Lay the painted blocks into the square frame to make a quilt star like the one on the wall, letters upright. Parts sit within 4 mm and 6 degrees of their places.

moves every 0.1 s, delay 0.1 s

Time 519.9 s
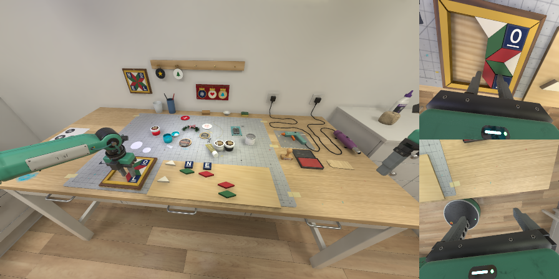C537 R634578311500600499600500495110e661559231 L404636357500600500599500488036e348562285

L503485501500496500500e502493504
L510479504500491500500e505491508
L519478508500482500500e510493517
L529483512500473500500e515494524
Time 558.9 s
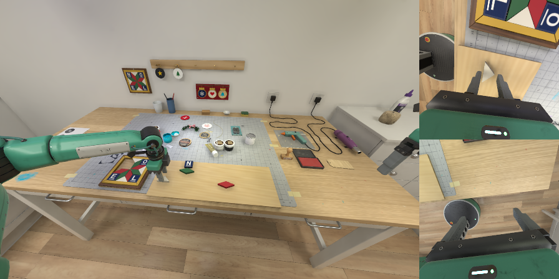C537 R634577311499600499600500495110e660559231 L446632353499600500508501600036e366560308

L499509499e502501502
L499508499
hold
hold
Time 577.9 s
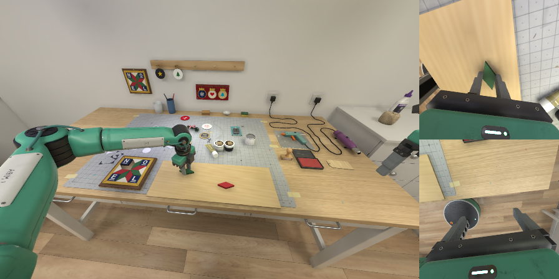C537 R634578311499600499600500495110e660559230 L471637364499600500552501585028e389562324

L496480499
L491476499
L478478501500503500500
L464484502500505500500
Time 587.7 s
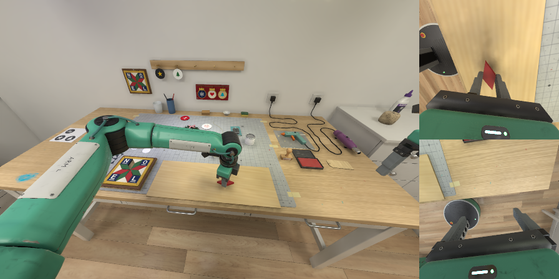C537 R634578311499600499600501495110e660559230 L516630344500600500544500590028e424559335

L465484508500484500500
L450491512500478500500
L439496515500473500500
L434499516500470500500
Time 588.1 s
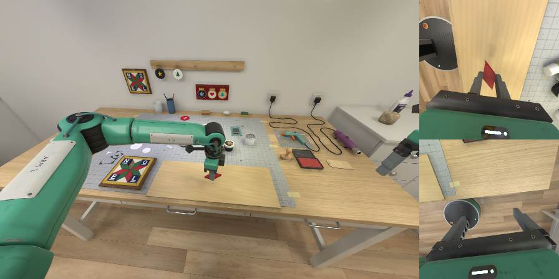C537 R634578311499600499600501495110e660559230 L496625349500600500515500599028e405557331

L433500516500469500500
L432499516500469501500
L432499516500469501500
L433499517500469500500e457497472
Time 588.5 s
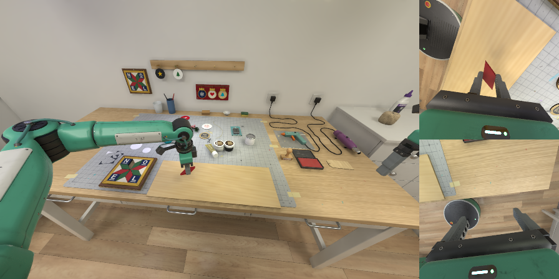C537 R634578311499600499600501495110e660559230 L467625357499600500468500595028e382557321

L433500517500469500500
L432499517500469501500
L432500516500469501500
L432501517500469500500
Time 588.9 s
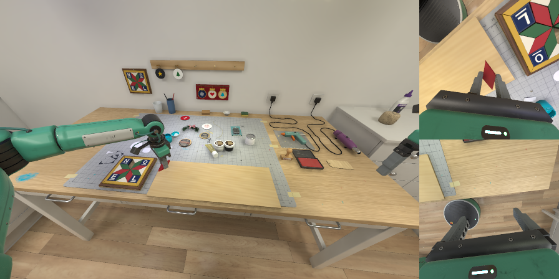C537 R634578311499600499600501495110e660559230 L439625365499600499429500570028e366557308

L433504517501469500500
L433507516501470501500e481502478
L436509515500471501500e486501483
L447509513500476500500
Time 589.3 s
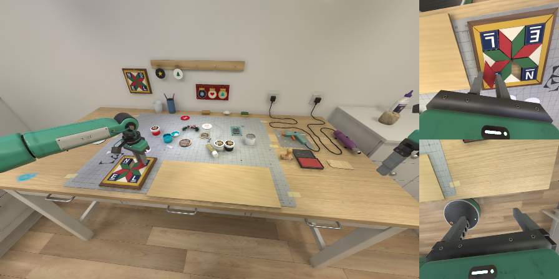C537 R634578311500600499600500495110e661559230 L408629374500600499404500527028e357558298

L459510510500481500500
L475508506501488501500
L488505503501494501500
L496502500
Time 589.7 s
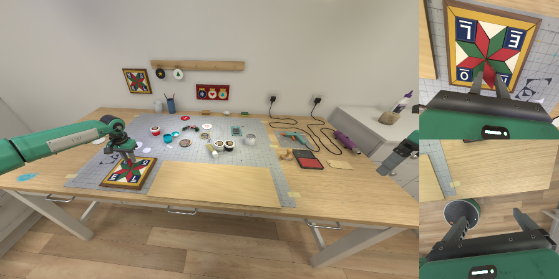C537 R634578311500600499600500495110e661559230 L398632376499600499401499512028e355560295

hold
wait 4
L501499500
hold
hold
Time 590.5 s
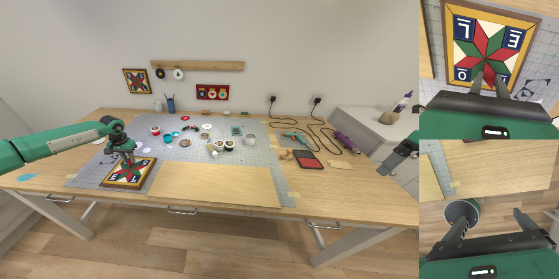C537 R634578311500600499600500495110e661559230 L398633377499600500401499512028e355560296

hold
L500500499
L500502499
L500504499
L499505499
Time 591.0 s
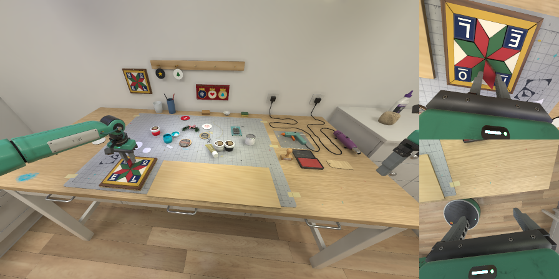C537 R634578311500600499600500495110e661559230 L399633377499600499401499512028e355561296

L499505499
L500504499
L500503499
L499502499
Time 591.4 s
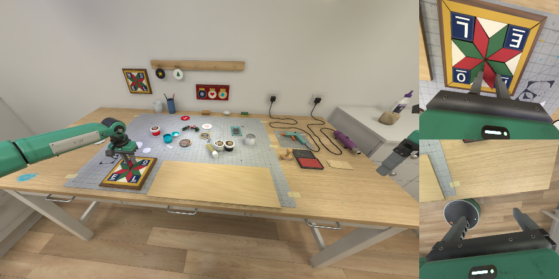C537 R634578311500600499600500495110e661559230 L399636377499600500401499512028e355561296

L499501498
hold
hold
hold
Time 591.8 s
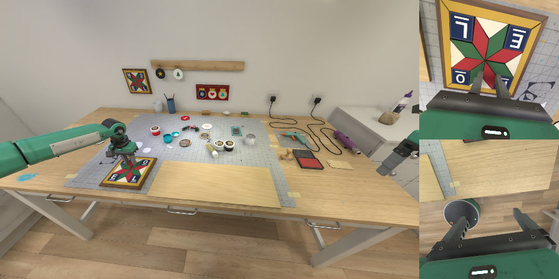C537 R634578311500600499600500495110e661559230 L398636376499600499401499512028e355562296

L500499500500500500510
L500499500500500500508
hold
hold
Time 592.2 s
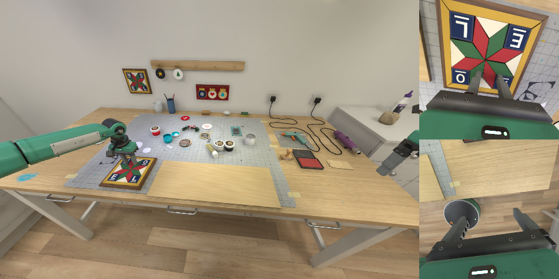C537 R634578311500600499600500495110e661559230 L398636376499600499401499512036e355562296

L500493498
L500483498
L500468498500500500540
L500455497500500500540
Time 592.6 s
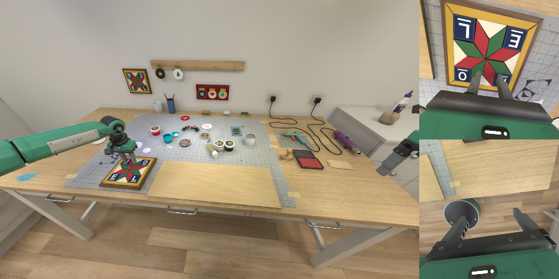C537 R634578311500600499600500495110e661559230 L399629376499600499401499512048e355559295

L500452493500500500540e498483496
L502456488500501500540e495484491
L503470483e494491490
L503485479e492496487
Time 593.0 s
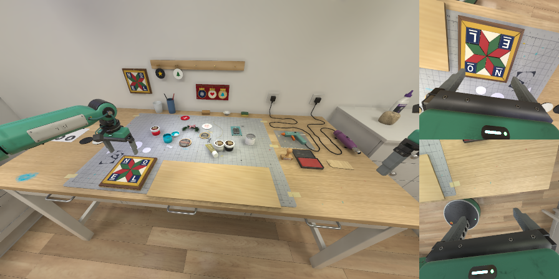C537 R634578311500600499600500495110e660559230 L399611372499600500401499513110e352553291

L503496478
L503499481
L502500486
L501500492500500499500
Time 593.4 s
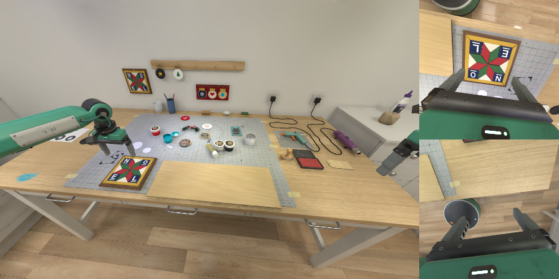C537 R634578311500600499600500495110e661559230 L400610364499600500401499513110e349554286

L500500496
L500499498
hold
hold
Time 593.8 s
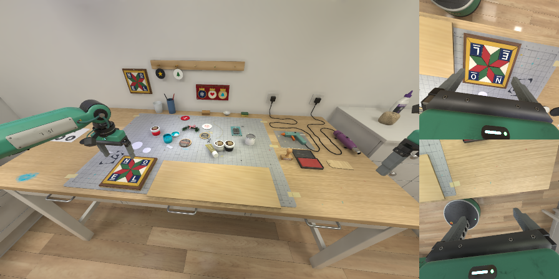C537 R634578311500600499600500495110e661559230 L401610363500600500401500513110e349554285

hold
hold
hold
hold
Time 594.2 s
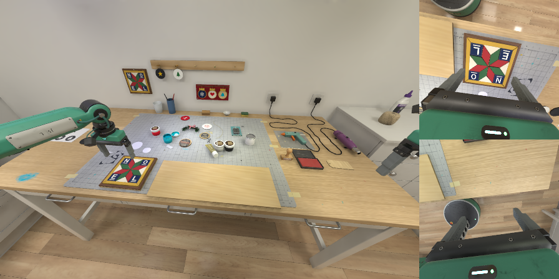C537 R634578311500600499600500495110e661559230 L401610363500600500401500513110e349554286

hold
hold
hold
hold
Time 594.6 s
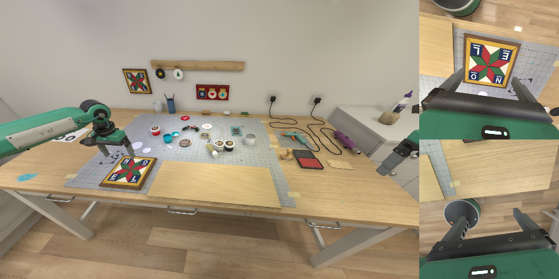C537 R634578311500600499600500495110e661559230 L401610363500600500401500513110e349554286

done
